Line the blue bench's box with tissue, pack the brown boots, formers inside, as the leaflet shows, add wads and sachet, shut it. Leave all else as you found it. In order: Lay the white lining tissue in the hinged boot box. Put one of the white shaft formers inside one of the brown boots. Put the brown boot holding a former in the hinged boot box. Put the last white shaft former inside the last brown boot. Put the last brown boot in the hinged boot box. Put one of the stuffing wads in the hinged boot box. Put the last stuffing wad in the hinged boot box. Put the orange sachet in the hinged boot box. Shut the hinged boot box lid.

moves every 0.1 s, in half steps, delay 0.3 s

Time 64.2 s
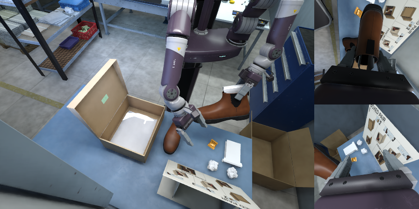C554 R546647312556572459433510426094e521557382 L602642363462585463481454413061e623533416

R505494507500500500500
hold
hold
hold
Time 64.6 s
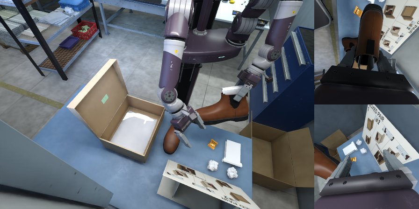C554 R544648311556572460433511426094e521556383 L599642361462585464480454413061e624533417

hold
hold
R501500506502502498500 L499496504498502502500
R503500513507504495500 L500496508498504502500
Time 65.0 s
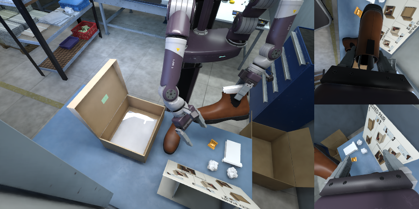C554 R545647312556572460433511426094e521556383 L600642362462585464480454413061e624533417

R507506524516512491500 L501496513496506499500
R509514535523518487500 L503496513497510497500
R508516539530522484500 L501498513497512497500
R509518543535524481500 L502498511496512499500
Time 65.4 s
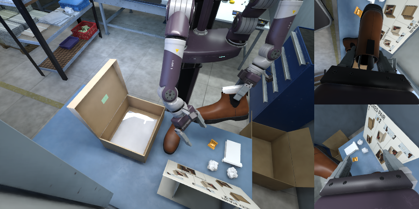C554 R545648313557573461431516429094e521556383 L600642362462585464478454414061e624533417

R509520545537524482500 L501496513496512499500
R508518547537522482500 L501496513497512497500
R510516547536522483500 L501496513495512497500
R508516547536524485500 L499494512495512497500
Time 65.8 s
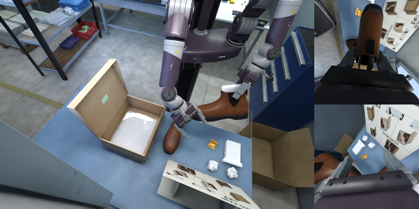C554 R547652321560573468424540449094e521556383 L600643365462586467469454417061e624533418

R508516549538524484500 L500494510497514497500
R508516547538522484500 L500494510496514499500
R509516545538522486500 L500494508496512499500
R510514545540522486500 L502494509495512497500
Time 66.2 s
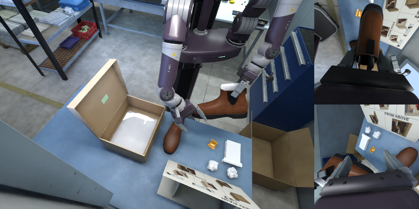C554 R549657332566572478425563481094e519557383 L600643367463588469457454422061e624532419

R510510545540522486500 L502494511495514497500
R510510545538522486500 L499494512496514499500
R511510543538522486500 L499494512496514499500
R511510543540522486500 L502494511495514497500
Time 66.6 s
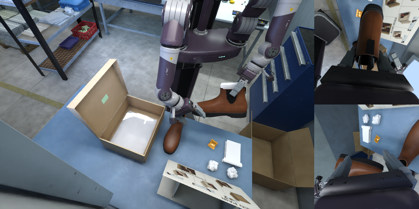C554 R551660341570570486431572510094e518559382 L600643368463588470449454427061e624532419

R511508541540520486500 L502494511495514497500
R511508541540520486500 L501494513496514499500
R509506541539522488500 L501494513497514497500
R509506541539522488500 L502494511497514497500
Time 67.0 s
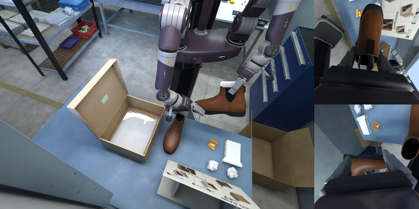C554 R553663350576565494444570543094e516562381 L600643371463589473439455435061e624531420

R509506541539520488500 L499494512496514499500
R508506539539520488500 L501494513496514499500
R507506541539520488500 L502494511497514497500
R507506543541520489500 L502494511497514497500
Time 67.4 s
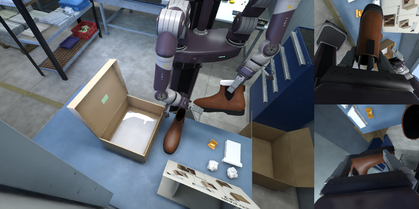C554 R555665358582558499460558571094e514565379 L600643373463590476431456443061e623531421

R507506541541518489500 L502492511496514499500
R507506541541518489500 L500492510496514499500
R509506541541518489500 L500492508496512499500
R510504539541518491500 L500492508496512499500
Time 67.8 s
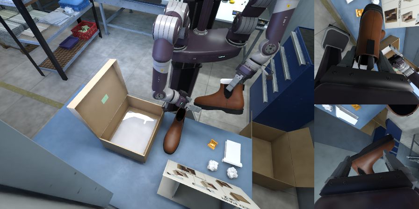C554 R557667368587549503479531593094e510571378 L600643375464591478422458453061e623530422

R512504538543516489500 L500492508496514499500
R513504536541516489500 L500492510496514499500
R513502534541516489500 L500494508496512499500
R515500532541516489500 L500494508497512497500
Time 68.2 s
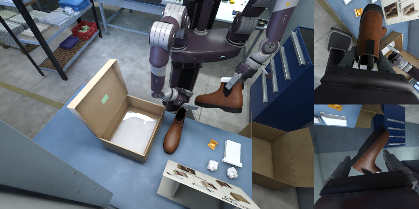C554 R558668375591541504493505600094e507575378 L600642376465591480417459461061e623530423

R518500529543518489500 L500494508497512497500
R519500525543518489500 L500494508496512499500
R518500520541516489500 L500494510496514499500
R518500518539516488500 L500494508496514499500
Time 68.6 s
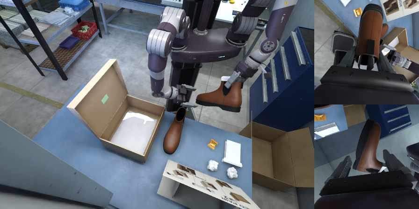C554 R562669382595531504505473596094e505582377 L600642378466592481412462471061e623529423

R519500516539516490500 L501492506496512499500
R515500514535514491500 L500494508496510499500
R510500510522510495500 L501494506498508500500
R507498508511506496500 L501494504
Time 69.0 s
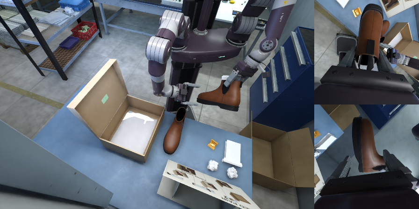C554 R566669386598521499514440579094e504590376 L600641379466593483409464482061e623529424

R503498505
hold
R502498502500500500500
hold
